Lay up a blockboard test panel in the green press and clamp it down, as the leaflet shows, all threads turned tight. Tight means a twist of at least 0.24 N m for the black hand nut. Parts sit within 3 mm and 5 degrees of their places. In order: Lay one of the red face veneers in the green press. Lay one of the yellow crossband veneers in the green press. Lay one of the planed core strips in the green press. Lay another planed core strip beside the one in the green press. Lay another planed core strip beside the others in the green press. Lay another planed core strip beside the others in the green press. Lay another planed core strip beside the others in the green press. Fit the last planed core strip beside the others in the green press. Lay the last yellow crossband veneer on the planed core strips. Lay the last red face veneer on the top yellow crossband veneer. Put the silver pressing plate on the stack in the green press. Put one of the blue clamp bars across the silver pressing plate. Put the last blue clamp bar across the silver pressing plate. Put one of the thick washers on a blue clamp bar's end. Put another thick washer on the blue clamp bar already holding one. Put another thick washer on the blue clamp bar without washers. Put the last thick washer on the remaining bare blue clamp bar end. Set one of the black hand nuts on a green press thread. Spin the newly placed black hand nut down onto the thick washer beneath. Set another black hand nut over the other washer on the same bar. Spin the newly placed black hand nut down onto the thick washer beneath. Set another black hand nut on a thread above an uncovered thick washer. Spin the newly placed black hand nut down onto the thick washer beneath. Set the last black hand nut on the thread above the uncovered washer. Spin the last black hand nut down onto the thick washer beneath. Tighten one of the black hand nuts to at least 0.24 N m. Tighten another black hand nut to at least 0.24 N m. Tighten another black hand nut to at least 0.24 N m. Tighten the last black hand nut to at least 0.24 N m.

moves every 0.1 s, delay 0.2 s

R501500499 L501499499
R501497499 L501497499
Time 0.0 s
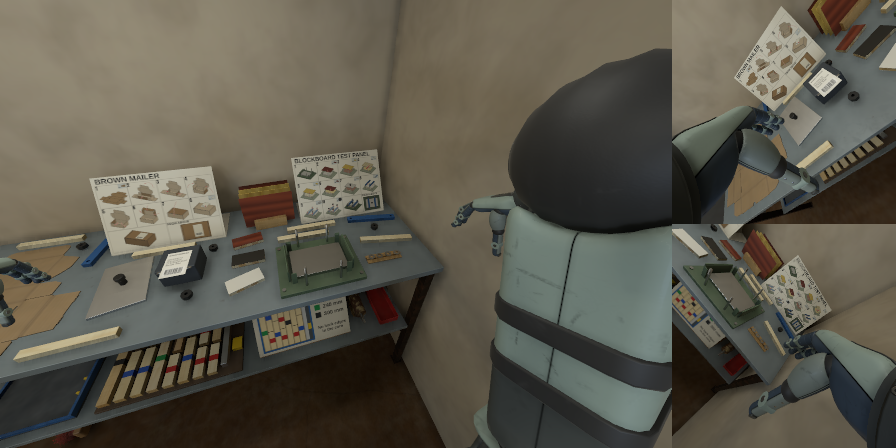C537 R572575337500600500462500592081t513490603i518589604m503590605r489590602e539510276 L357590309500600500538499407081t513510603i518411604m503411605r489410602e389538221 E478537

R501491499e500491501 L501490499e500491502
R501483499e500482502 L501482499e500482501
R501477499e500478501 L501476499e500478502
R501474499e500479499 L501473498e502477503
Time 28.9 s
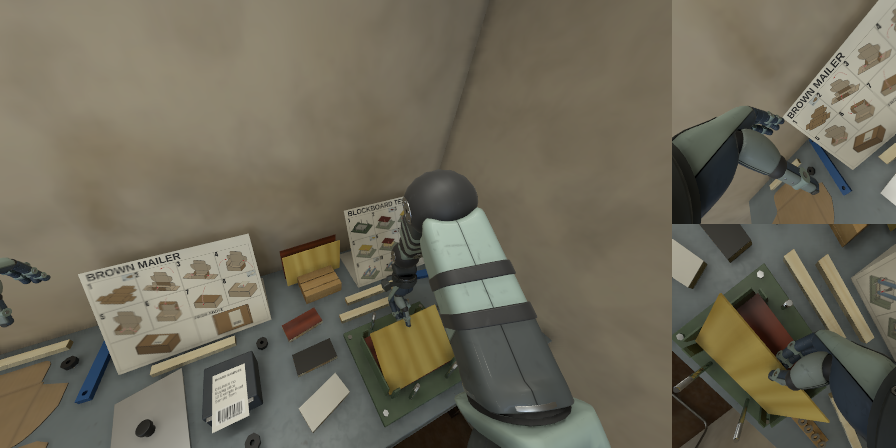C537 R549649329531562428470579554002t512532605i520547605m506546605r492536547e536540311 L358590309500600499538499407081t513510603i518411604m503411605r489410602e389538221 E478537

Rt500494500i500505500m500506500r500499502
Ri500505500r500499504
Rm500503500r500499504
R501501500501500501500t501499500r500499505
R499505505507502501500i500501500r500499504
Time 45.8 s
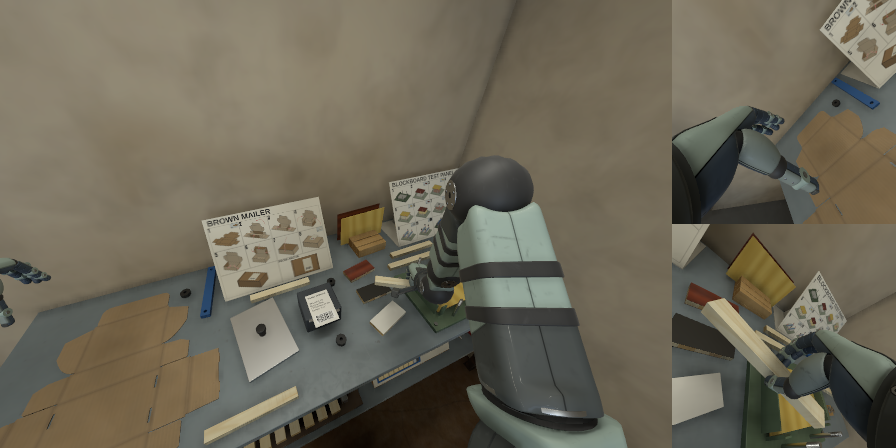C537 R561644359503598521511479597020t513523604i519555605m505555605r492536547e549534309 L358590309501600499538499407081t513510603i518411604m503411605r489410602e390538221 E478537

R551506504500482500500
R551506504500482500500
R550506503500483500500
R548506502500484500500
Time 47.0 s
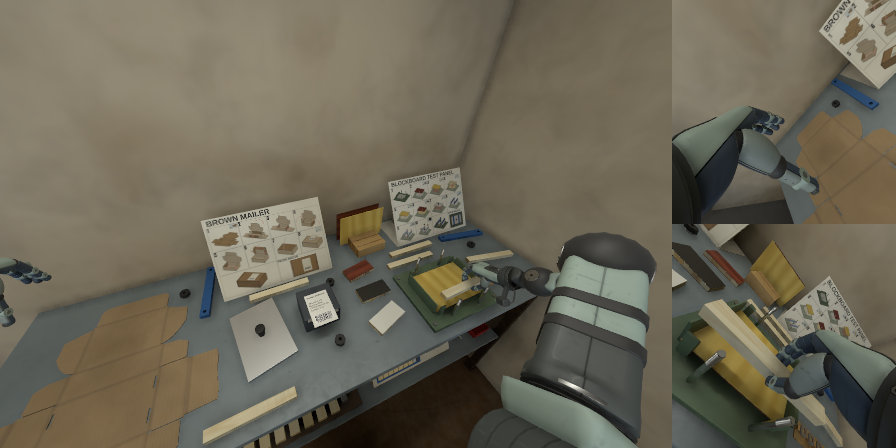C537 R610650364492598519462479590020t512523604i519555605m506556605r492536547e596560302 L357590309500600499538499407081t513510603i518411604m503411605r489410602e388538221 E478537

hold
R500498499500499500500
R499500499
R497511500500500501500
R496521501
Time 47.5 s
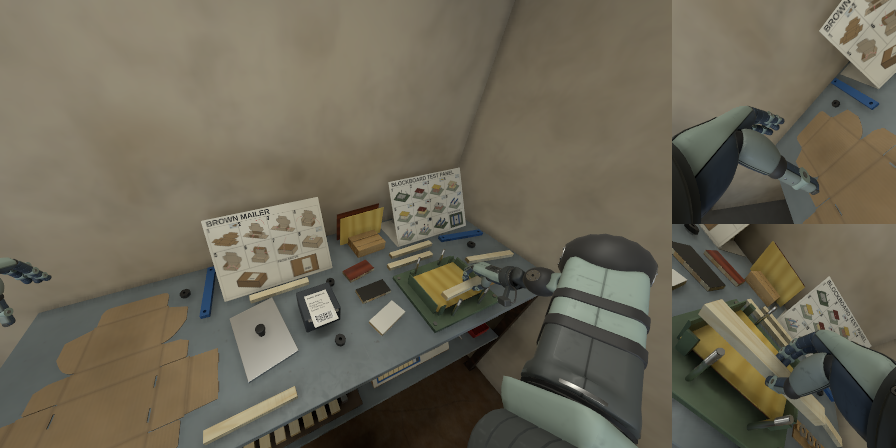C537 R611650364492598519461479590020t512523604i519555605m506556605r492536547e597560302 L357590309500600499538499407081t513510603i518411604m503411605r489410602e388538221 E478537

R498524501500501501500
R498522501
R498517500
R499513499500500500500
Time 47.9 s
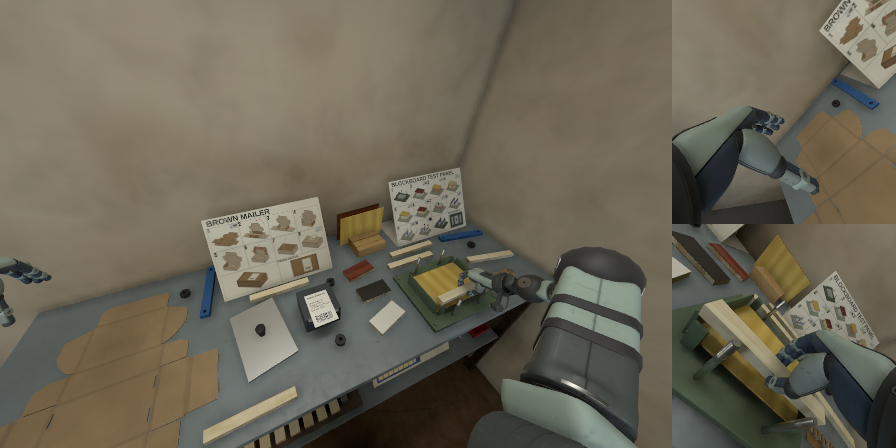C537 R610659365490598519462479590020t512523604i519555605m506556605r492536547e599567302 L357590309500600499538499407081t513510603i518411604m503411605r489410602e389538221 E478537

R499512499
R500511499t502515495i500491497m499492497
R500506499t501505499i500497499m500497499
Rt500499500i500501500m500501500
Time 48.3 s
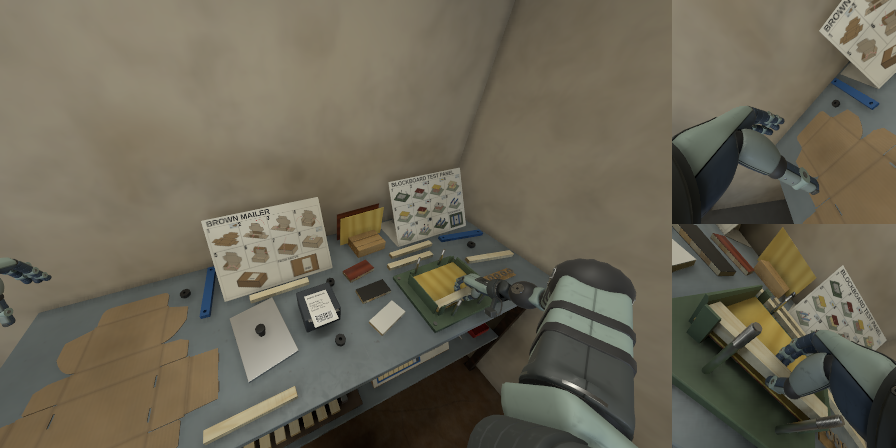C537 R609665365490598518462479590020t512523604i519556605m506556605r492536547e600573302 L358590309500600499538499407081t513510603i518411604m503411605r489410602e389538221 E478537

hold
Ri499501500m500501500
Rt500499500i500501500m500501500
Rt500498500i500503500m500503500
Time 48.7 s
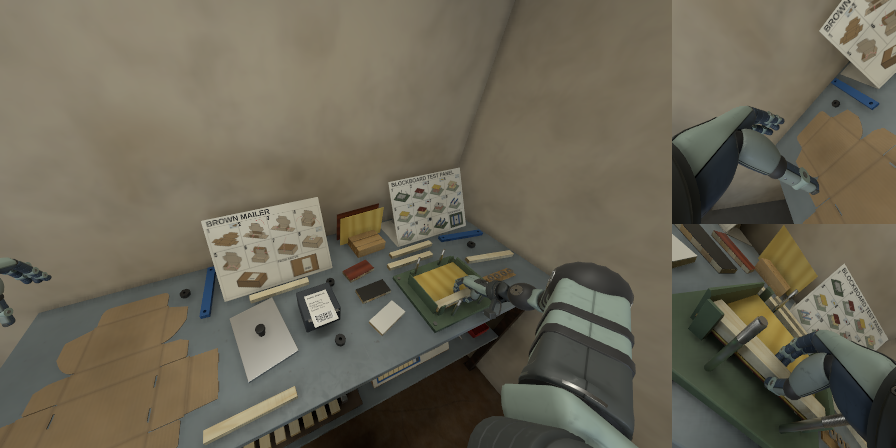C537 R609666365490598519463479590024t512521605i519557605m506557606r492536547e600575301 L357590309500600499538499407081t513510603i518411604m503411605r489410602e389538221 E478537

Rt500495500i500504500m500504500r500499502
Rt500496500i500503500r500499504
Rt501498500i501501500r500500505
Rm499500500r500499505
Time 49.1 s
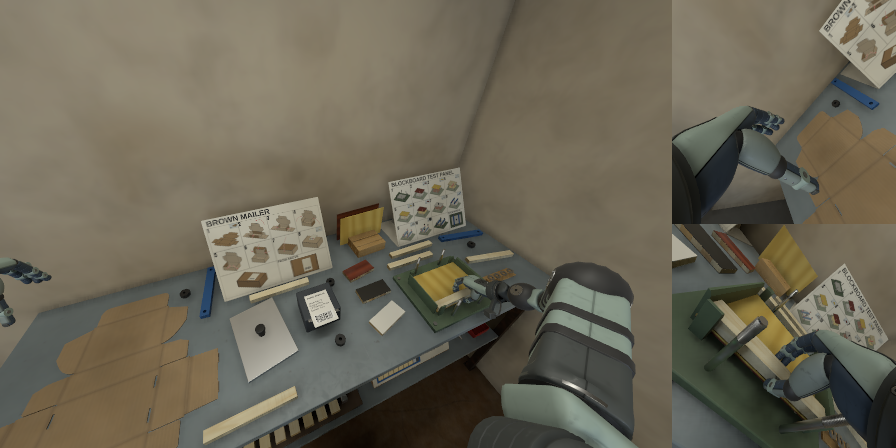C537 R609667365490598519462479590030t512518605i519560606m506561606r492535548e600575301 L357590309500600499538499407081t513510603i518411604m503411605r489410602e389538221 E478537

Rr500499504
Rr500499503
Rr500500502
hold
